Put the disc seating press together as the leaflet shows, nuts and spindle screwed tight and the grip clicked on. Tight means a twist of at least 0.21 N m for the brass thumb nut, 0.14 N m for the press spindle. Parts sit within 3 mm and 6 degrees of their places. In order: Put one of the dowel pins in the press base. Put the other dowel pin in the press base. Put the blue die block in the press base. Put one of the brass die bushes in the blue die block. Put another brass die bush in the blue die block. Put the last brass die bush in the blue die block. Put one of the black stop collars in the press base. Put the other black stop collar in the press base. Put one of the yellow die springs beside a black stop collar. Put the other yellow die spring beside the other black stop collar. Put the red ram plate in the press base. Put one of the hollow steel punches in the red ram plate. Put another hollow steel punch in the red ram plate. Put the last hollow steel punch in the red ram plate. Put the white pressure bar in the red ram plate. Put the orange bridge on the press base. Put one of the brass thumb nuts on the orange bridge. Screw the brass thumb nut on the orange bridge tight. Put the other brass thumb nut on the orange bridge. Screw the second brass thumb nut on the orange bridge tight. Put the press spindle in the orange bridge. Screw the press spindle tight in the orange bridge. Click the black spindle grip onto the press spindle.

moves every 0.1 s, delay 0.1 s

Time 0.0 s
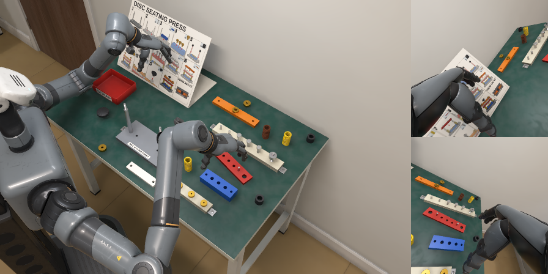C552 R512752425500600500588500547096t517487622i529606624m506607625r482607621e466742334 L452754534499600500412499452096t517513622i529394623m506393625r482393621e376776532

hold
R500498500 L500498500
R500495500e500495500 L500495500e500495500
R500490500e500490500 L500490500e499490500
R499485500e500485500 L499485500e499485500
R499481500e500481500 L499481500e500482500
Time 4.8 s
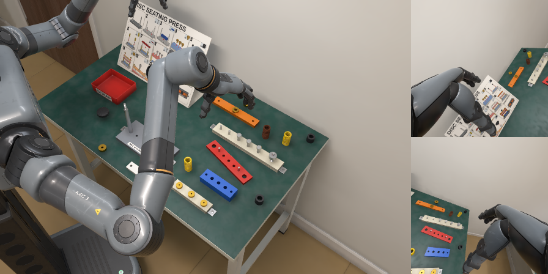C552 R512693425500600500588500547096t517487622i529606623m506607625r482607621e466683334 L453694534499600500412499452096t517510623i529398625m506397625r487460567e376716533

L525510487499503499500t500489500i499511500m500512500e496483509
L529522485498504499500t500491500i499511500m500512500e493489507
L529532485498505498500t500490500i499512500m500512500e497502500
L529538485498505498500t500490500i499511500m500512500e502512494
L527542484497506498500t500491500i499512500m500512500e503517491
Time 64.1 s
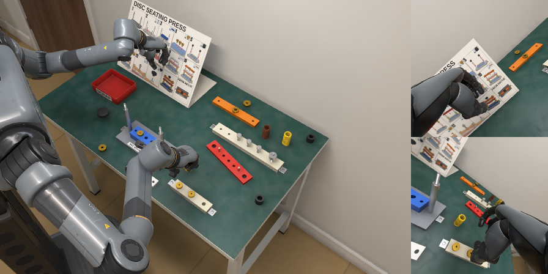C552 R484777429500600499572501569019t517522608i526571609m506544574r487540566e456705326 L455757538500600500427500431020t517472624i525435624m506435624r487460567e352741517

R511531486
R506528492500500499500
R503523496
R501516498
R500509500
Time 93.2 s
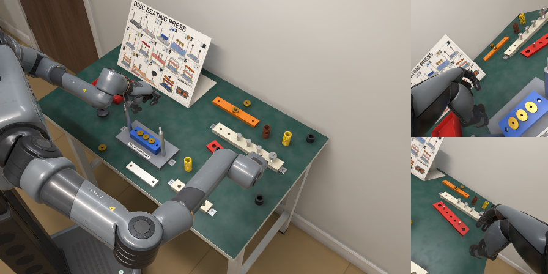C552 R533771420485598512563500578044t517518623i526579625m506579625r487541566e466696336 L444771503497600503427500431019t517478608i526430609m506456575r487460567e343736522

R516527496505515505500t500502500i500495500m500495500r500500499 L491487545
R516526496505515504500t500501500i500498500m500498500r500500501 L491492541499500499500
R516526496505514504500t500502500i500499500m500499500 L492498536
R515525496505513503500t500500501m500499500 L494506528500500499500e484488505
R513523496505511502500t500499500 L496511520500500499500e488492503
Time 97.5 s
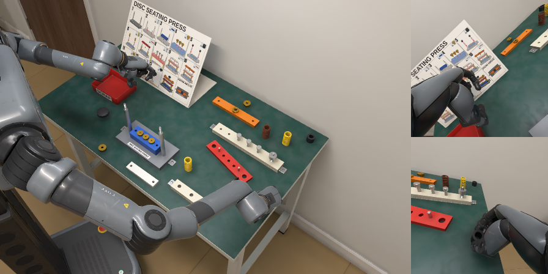C552 R547803418483593533588500547022t517525623i525564624m506564625r487541561e466716350 L437772529499600501427500431019t517478608i526430609m506456575r487460567e330727526

R499499500r500501497
R496496500
R490492501
R480491503r500501499
R469492506500500501500
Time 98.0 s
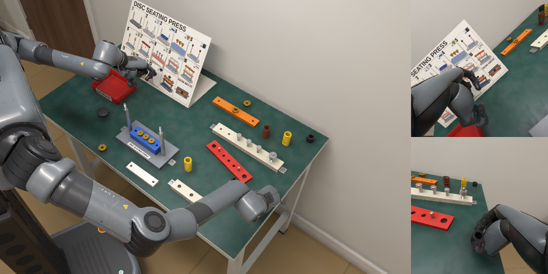C552 R544800418483593533588500547022t517525623i525564624m506564625r487542557e465713345 L438772529499600501427500431019t517478608i526430609m506456575r487460567e330727526

R460492510
R454490512
R452486514
R453483514
R454482515
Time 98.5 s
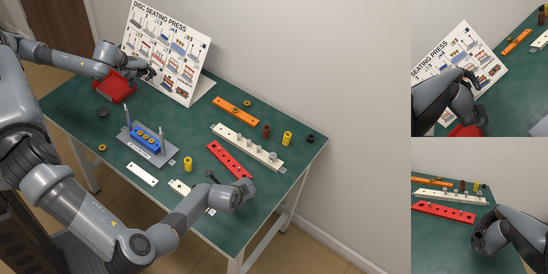C552 R521794423483593532588500547022t517525623i525564624m506564625r486543557e455715330 L437772529499600501427500431019t517478608i526430609m506456575r487460567e330727526

R455481516
R456479517501499500500
R458477518501498500500
R459476519500495501500
R460475520500492501500
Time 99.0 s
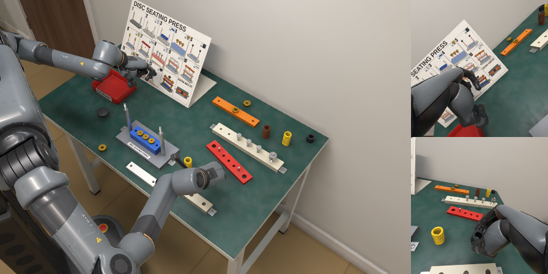C552 R497783432483593533587499549022t517525623i525564624m506564625r486543557e447716324 L437772529499600501427500431019t517478608i526430609m506456575r487460567e330727526

R462473522500491500500
R464472523500491500500e509492503
R466472525500490501500
R468471527500490501500
R470471529500492500500
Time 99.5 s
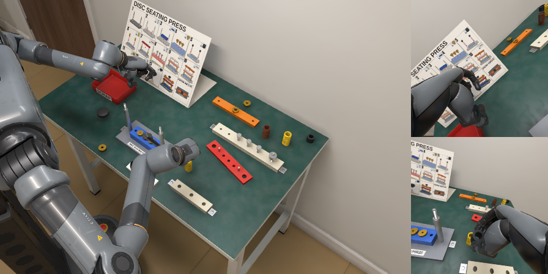C552 R476768444477593529578499563022t517525623i525564624m506564625r486543557e452714327 L437772529499600501427500431019t517478608i526430609m506456575r487460567e330727526

R474472530500494500500
R478476531500496500500
R483481530
R488488526
R492495522
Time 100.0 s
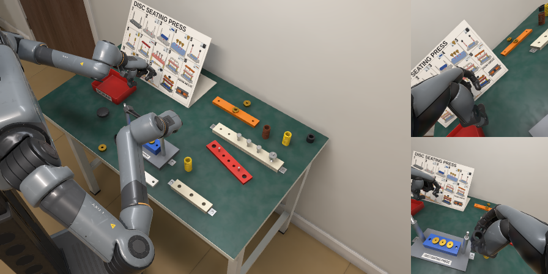C552 R464755460475593527573499568022t517525623i525564624m506564625r486543557e459720340 L437772529499600501427500431019t517478608i526430609m506456575r487460567e330727526

R496502513
R499506504 L500500499
R500505500 L500500499
R500503499
hold
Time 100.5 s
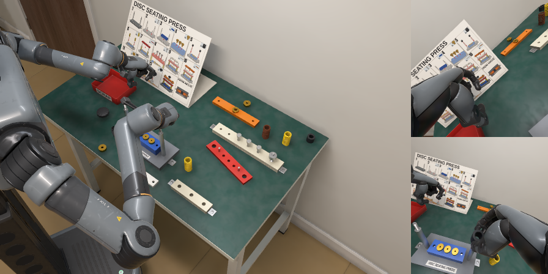C552 R462757465475593527573499568022t517525623i525564624m506564625r486543557e459723344 L437772529499600501427500431019t517478608i526430609m506456575r487460567e330727526

hold
hold
R501500500499500500500
R501502500498500500500
R500507500
R500512500
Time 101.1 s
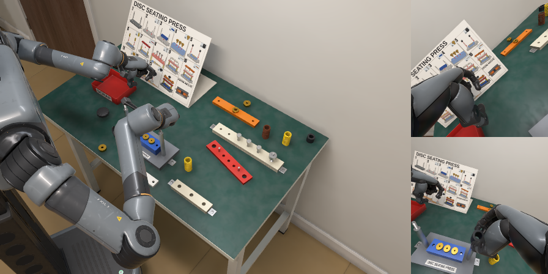C552 R463758465475593526573500568022t517525623i525564624m506564625r486543557e459723345 L437772529499600501427500431019t517478608i526430609m506456575r487460567e330727526

R500515500e498503500
R500515500
R500512500
R500509500
R500506500
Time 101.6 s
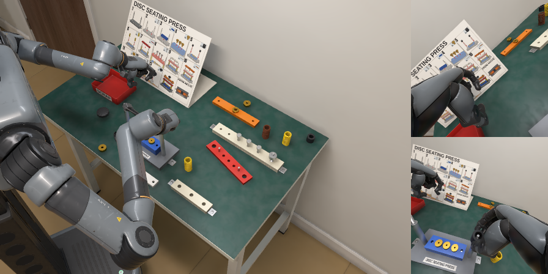C552 R463764465475593526573500568022t517525623i525564624m506564625r486543557e458725344 L437772529499600501427500431019t517478608i526430609m506456575r487460567e330727526

R500505500
R500504500
hold
hold
R500500500
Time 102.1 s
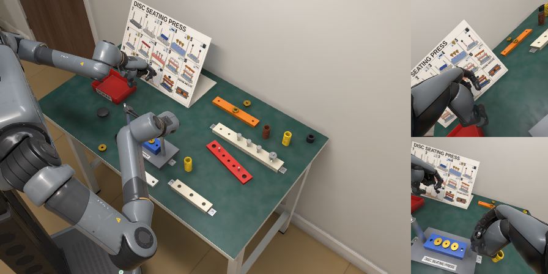C552 R463767465475593526573500568022t517525623i525564624m506564625r486543557e457726344 L437772529499600501427500431019t517478608i526430609m506456575r487460567e330727527

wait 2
R500510500499500499500
R500521501498500499500
R500528501
R500531500
R500533500
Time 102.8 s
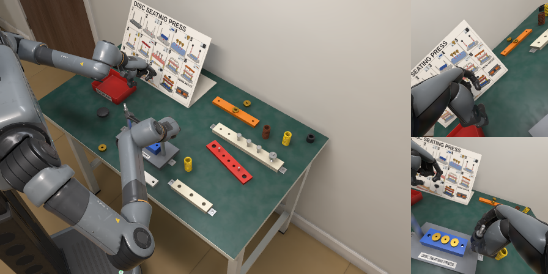C552 R463776465476594524573501569022t517525623i525564624m506563625r486543557e455729346 L437772529499600501427500431019t517478608i526430609m506456575r487460567e330727526

R500533500e490511502
R500531500t500513497i500494499m500494497e492509503
R500528500501501499500e492509503
R500523501e493509503
R500518500e494507503
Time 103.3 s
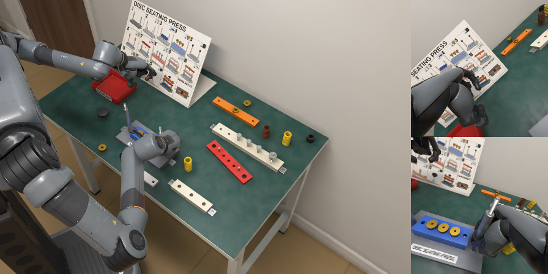C552 R463793465477594525573500568022t516525623i525564625m506563624r486543557e450735347 L437772529499600501427500431019t517478608i526430609m506456575r487460567e330727526

R500512500500500500500e496504502
R500507500e497503502
R500504500
hold
R500501500
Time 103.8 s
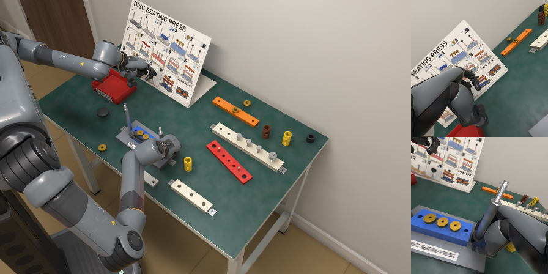C552 R463798465477594525573500568022t516525623i525564625m506563624r486543557e448737348 L437772529499600501427500431019t517478608i526430609m506456575r487460567e330727526

hold
hold
Rt501510498i500496499m500495498
Rt500503500i500499500m500498500
Rt500499500i500501500m500501500
Rt500499500i500501500m500501500
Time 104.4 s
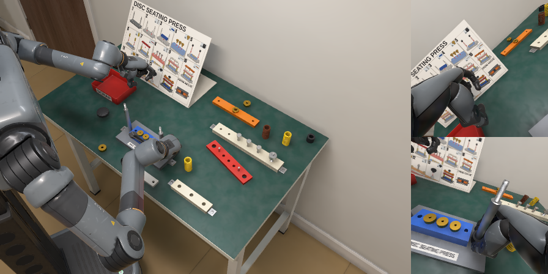C552 R463798465477594525573500568024t516524624i525564625m506564625r486543557e448737348 L437772529499600501427500431019t517478608i526430609m506456575r487460567e330727526

Rt500499500i500502500m500502500
Rt500498500i500503500m500502500
Rt500495500i501507500m500507500r500499501
Rt501493500i501509500m500509500r500499505
Rt501496500r500499505
Rt501500500r500499506
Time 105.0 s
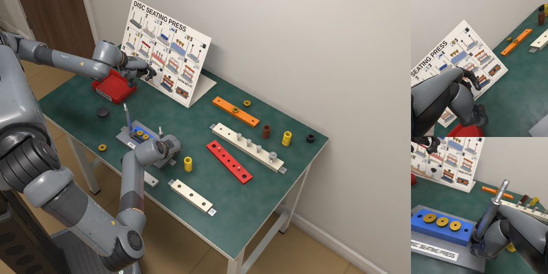C552 R463798465477594525573500568041t516517624i526574625m506574625r487541561e448737348 L437772529499600501427500431019t517478608i526430609m506456575r487460567e330727526

Rr500499505
Rr500499504
hold
hold
R500493500
R500485500
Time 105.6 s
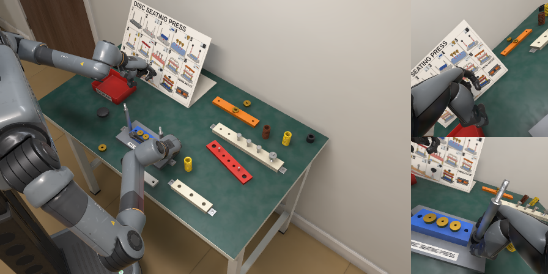C552 R462798465477594525573500568041t517518624i526575625m506575625r487540566e448737347 L437772529499600501427500431019t517478608i526430609m506456575r487460567e330727526

R502477497
R504472493
R508469484
R512468475
R516467469
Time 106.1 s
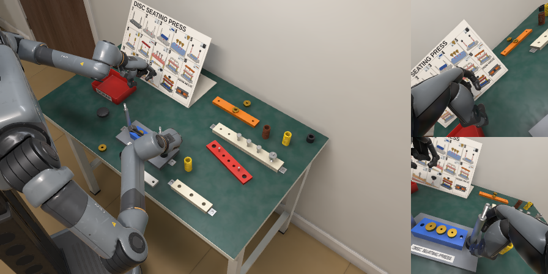C552 R464786462477594525573500568040t517519624i526575625m506575625r487540566e451731343 L437772529499600501427500431019t517478608i526430609m506456575r487460567e330727526

R516468467e508459470
R517469466e505456470
R517470466e500455472
R517473466e497452473
R518476466
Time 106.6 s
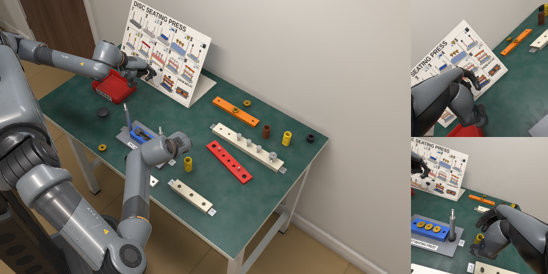C552 R474768444477594525573500568040t517519624i526575625m506575625r487540566e454710326 L437772529499600501427500431019t517478608i526430609m506456575r487460567e330727526

R517483468
R516491471
R512501477
R509509483
R505511490
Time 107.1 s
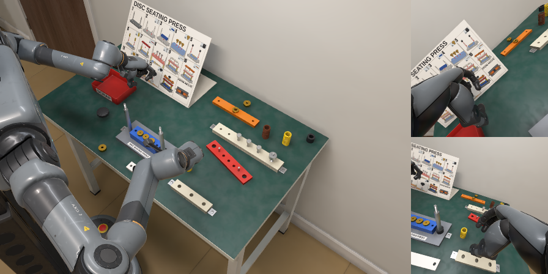C552 R483762427477594525573500568040t517519624i526575625m506575625r487540566e449688316 L437772529499600501427500431019t517478608i526430609m506456575r487460567e330727527

R502509496
R500506500
R500503500
hold
hold
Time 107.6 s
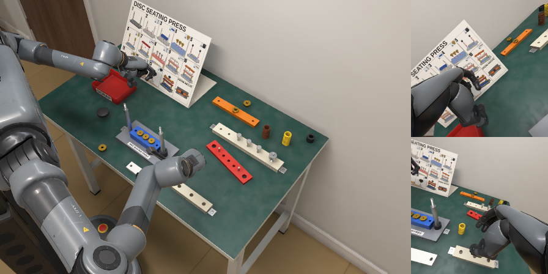C552 R484765425477594525573500568040t517519624i526575625m506575625r487540566e449690316 L437772529499600501427500431019t517478608i526430609m506456575r487460567e330727527

R500500500
hold
B500500501
B503500507
B508500518
B513500533
L501502502 B518501546
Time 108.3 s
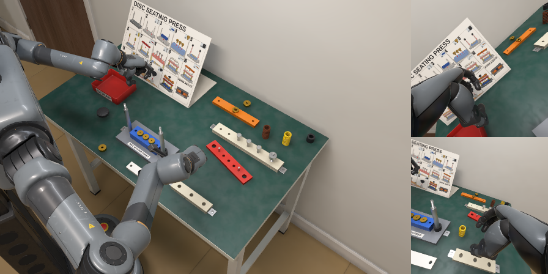C552 R485765430476594524571500571040t517519624i526575625m506575625r487540566e453690319 L435772532499600501430500429019t517478608i526430609m506456575r487460567e329727527

R501501503 B522501557
L499501502 B525502564
B528502570
B530502574
R500500501 L500500501 B531502575
